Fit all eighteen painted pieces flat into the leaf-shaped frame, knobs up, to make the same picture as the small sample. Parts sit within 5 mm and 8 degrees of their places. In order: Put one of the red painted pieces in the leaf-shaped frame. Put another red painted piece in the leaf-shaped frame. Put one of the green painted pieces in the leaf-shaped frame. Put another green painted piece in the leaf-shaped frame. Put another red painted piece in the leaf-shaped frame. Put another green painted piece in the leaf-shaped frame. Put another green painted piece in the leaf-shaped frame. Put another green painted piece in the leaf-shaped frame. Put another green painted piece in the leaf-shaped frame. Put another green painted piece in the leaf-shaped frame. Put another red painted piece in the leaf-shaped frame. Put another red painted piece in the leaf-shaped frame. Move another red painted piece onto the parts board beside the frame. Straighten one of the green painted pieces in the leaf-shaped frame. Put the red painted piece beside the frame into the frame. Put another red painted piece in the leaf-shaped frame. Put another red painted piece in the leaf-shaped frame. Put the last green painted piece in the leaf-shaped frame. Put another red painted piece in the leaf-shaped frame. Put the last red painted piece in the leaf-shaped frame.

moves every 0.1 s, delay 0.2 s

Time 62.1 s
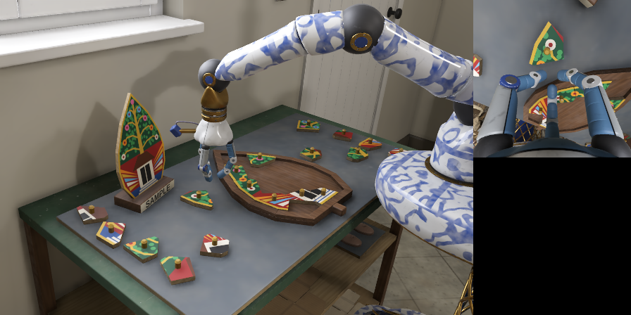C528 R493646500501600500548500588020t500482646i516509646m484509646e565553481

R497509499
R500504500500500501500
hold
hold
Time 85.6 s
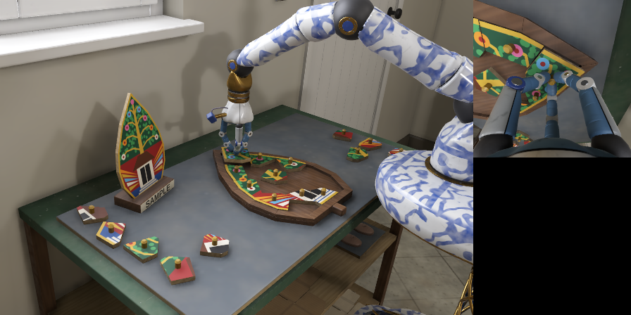C528 R510651549500600500487500599007t500488646i509506646m490505646e569550510

hold
R500501500500499500500
R500502500500498500500
R500504500
R500507500
R500509500
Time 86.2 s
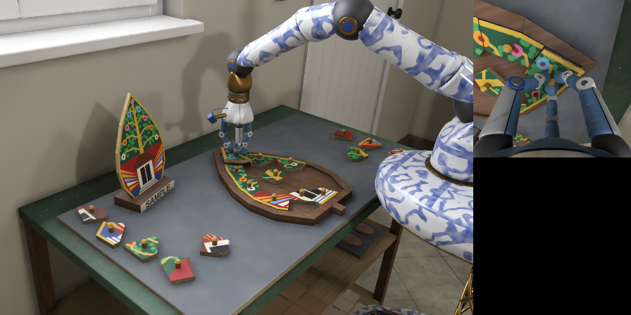C528 R510651549500600500485500599007t500488646i509506646m490505646e569550511

R500509500
R500505500
R500502500
R500501500
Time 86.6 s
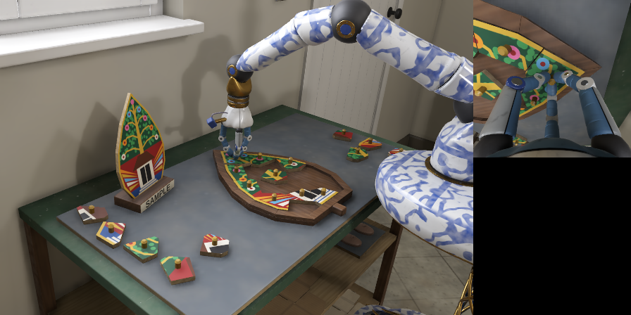C528 R510655549500600500485500599007t500488646i509506646m490505646e569552511

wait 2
Rt500504498i495497497m506497497
R500500500t500501500i499500500m501500500
Rt500499500i501501500m499500500
Rt500498500i501501500m498501500
Rt500498500i502501500
Rt500498500i502501500m498501500
Ri503501500m498501500
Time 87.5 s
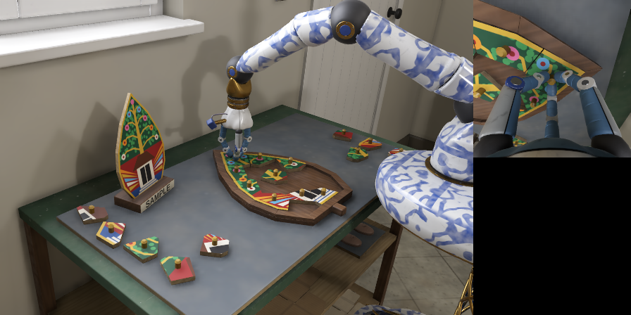C528 R510655549500600500485500599011t500486646i510507646m488506647e568553511

Ri503501500m498501500
Rt500499500i502501500m498501500
hold
R500497500t500493500i505503500m495503500
R500492500t500492500
R500484500t500495500
R500476500t500499500
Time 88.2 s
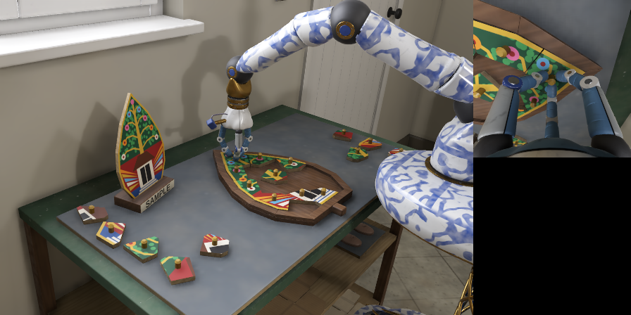C528 R510655549500600500485500599017t500483646i514508646m485508646e569552511

R506477502
R516486504m500501500
R530494509m501500500
R544498513t500503499i496497498m505498498
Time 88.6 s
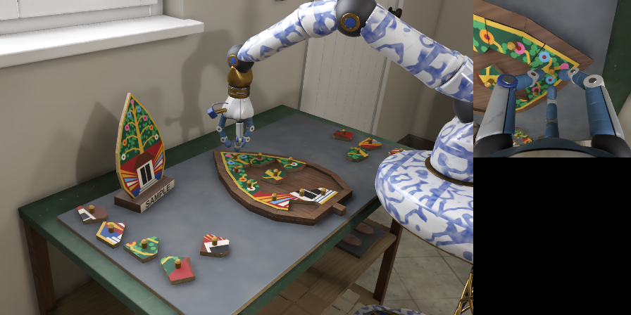C528 R511647549500600500485500599026t500478646i518510646m482510646e571547510

R554499516t500501500i499499500m501499500
R558499517t500501500i498499500m502499500
R559499517t500504499i495498498m505497498
R559499517t500499500i500501500m500500501
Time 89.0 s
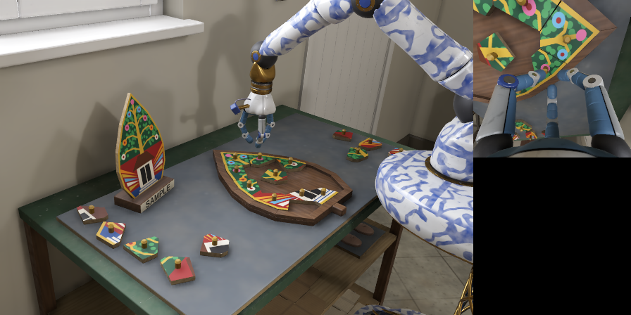C528 R528645554499600500485499599022t500480646i516509645m484509645e579536512

R559499517t500503499i497498499m503498499
R559499517t500499501i503502502m497502502
R558499517
R559499517
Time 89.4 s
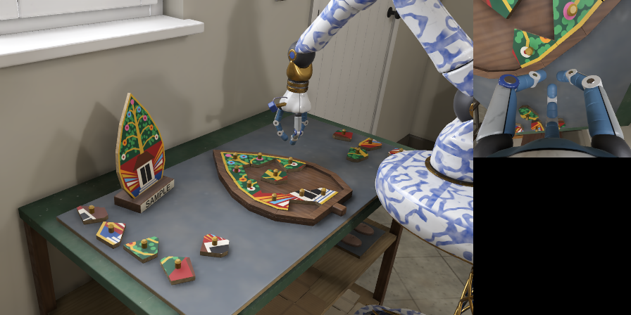C528 R554645561499600501485499599019t500481646i514509645m486508646e591526516

R559500516499500499500
R558500516i501500500
R556500517
R554501516
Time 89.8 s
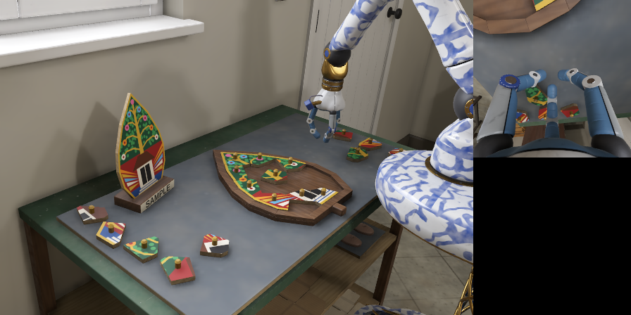C528 R580645568499600500485500599022t500480646i516510647m484510647e603521522

R545506512
R530513508
R515516504
R505512502e495507508
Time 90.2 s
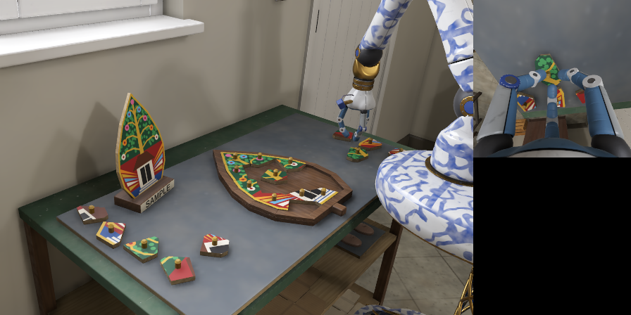C528 R602646574499600500485500599023t500480646i517510646m484510647e613519528

R501507500e495505503
Re497502501
hold
hold
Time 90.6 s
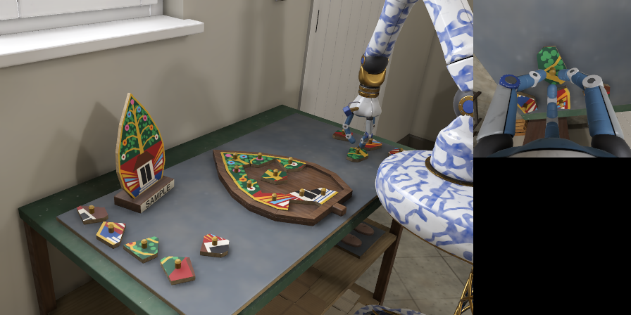C528 R606652575500600500485500599023t500480646i517510646m484510647e613521532

hold
R500503501
R500506501
R500512501
R500516500t500503500i498499500m503498500
